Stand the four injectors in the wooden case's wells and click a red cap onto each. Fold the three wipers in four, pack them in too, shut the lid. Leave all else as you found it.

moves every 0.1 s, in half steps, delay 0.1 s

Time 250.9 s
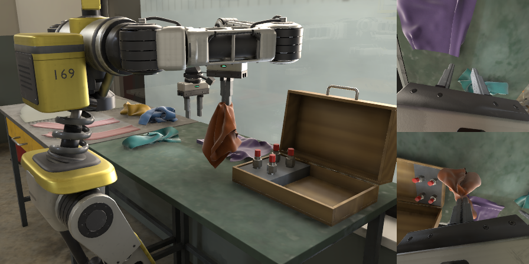C516 R519564531500600500412500547002e544515463 L494589595500600500417500444040e424519604

hold
hold
hold
hold
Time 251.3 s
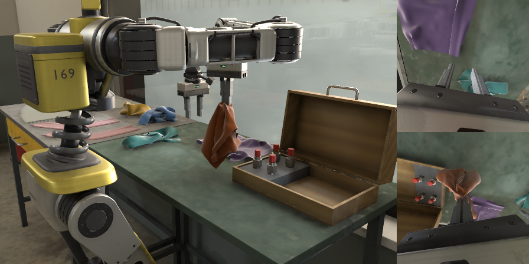C516 R519564531500600500412500547002e544515463 L494589595500600500417500444040e424519604

hold
hold
hold
hold
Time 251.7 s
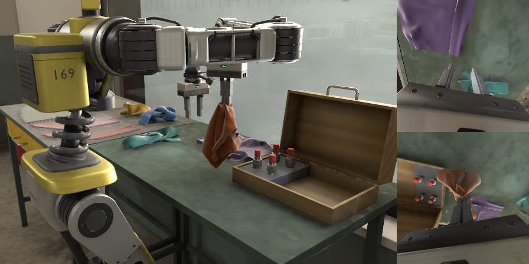C516 R519564531500600500412500547002e544515463 L494589595500600500417500444040e424519604

hold
hold
hold
hold
hold
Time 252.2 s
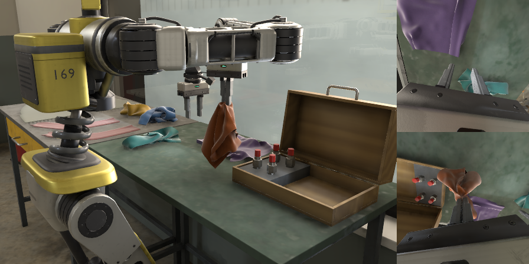C516 R519564531500600500412500547002e544515463 L494589595500600500417500444040e424519604

hold
hold
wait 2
R492498500500502500500
R483498503500506500500
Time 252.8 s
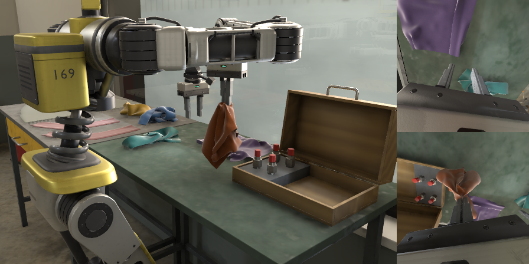C516 R519564531500600500412500547002e544515464 L494589595500600500417500444040e424519604

R473498505500508500500
R465498508500510500500
R458496507500512500500
R454494509500516500500
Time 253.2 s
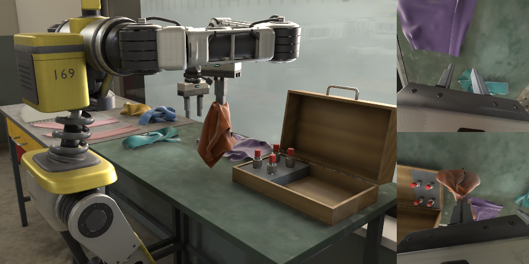C516 R513563532500600500415500553002e543514468 L494589595500600500417500444040e424519604

R454494509500516500500
R454496509500514500500
R454496509500514500500
R452496510500516500500
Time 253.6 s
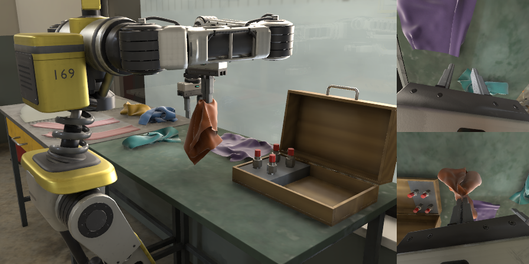C516 R502562534500600500422500562002e540513474 L494589595500600500417500444040e424519604

R452496510500516500500
R454496509501516501500
R454496509501516501500
R454498509500516500500
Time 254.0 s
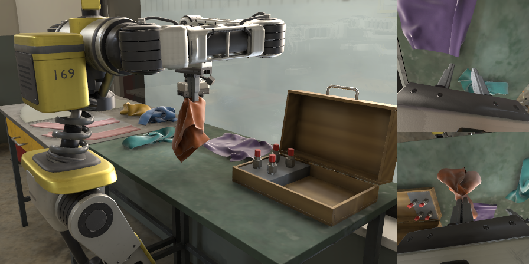C516 R492561536500600500430500572002e537512481 L494589595500600500417500444040e424519604

R458502510500514500500
R466508510500514500500e483492525
R475520509e487502520
R481528509
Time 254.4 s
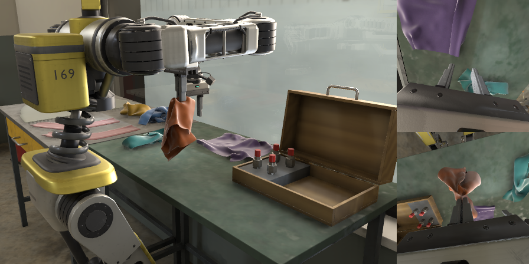C516 R484563539500600500438500579002e533512487 L494589595500600500417500444040e424520604

R489538509
R496544510
R502544513
R506544514
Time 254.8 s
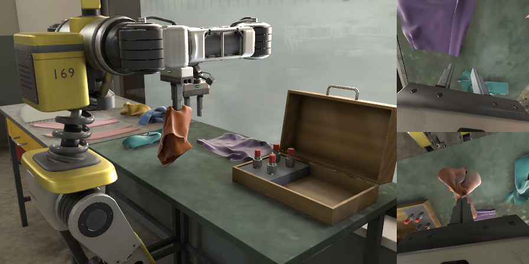C516 R482571541500600500438500579002e532517489 L494589595500600500417500444040e424519604

R510544512
R512544514
R516542515
R516542515
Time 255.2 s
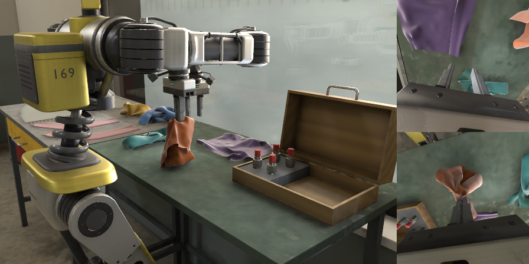C516 R484581544500600500438500578002e531522490 L494589595500600500417500444040e424519604

R516542515
R513542515
R513542515
R515542514500502500500
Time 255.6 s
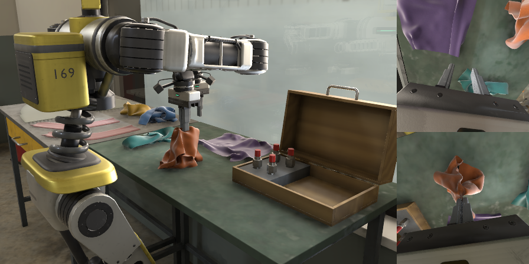C516 R487590547500600499438500578002e530527490 L494589595500600500417500444040e424519604

R516544515
R515544514
R513544512
R512542511
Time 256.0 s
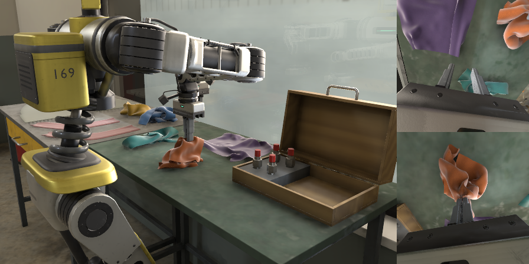C516 R491601550500600499439501579002e529532491 L494589595500600500417500444040e424519604

R509538511
R507532507
R506524505
R504516504
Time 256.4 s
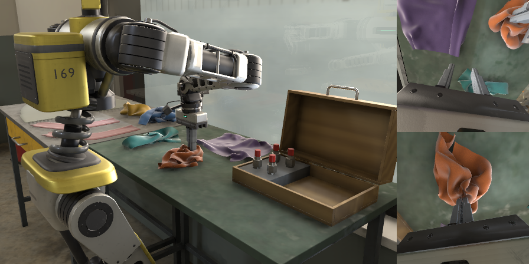C516 R493608552500600499439500579002e527535491 L494589595500600500417500444040e424519604

R501508501
hold
hold
R500500500500500500515
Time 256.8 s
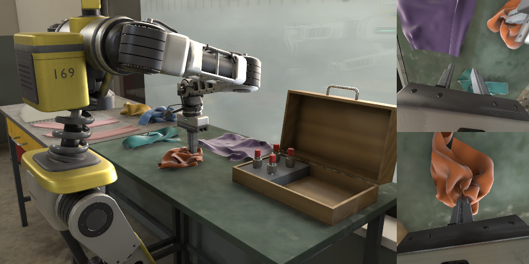C516 R493609552500600500439500579002e527536492 L494589595500600500417500444040e424519604

R501500501500500500513
hold
hold
hold
